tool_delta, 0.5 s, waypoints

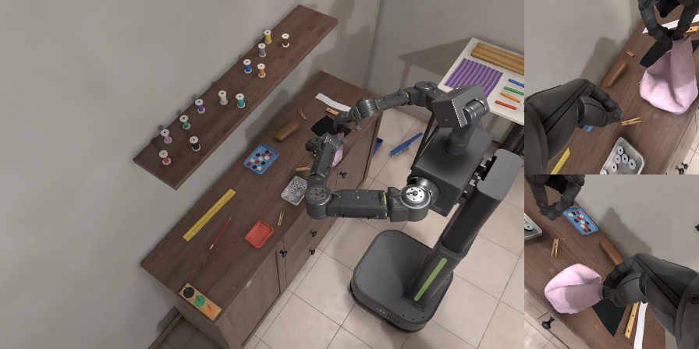R 246 1508 1226, 0 100 0, -88 0 47, 0, tips 14 37 102, 20 47 105, 5 45 103, -8 36 47, -18 35 42. L 131 1508 1111, -1 100 0, 48 0 -88, 0, tips 13 -36 105, 20 -43 105, 5 -43 106, -9 -34 54, -18 -33 49. Base. Camera 1903, -6 83 55, 100 7 0

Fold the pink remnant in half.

R502501490500500507500t500507498i499494498m500497499r500499501l501499501 L502510506508511488506t500510501i500490501m500490500r500500500l500500500 B500500500
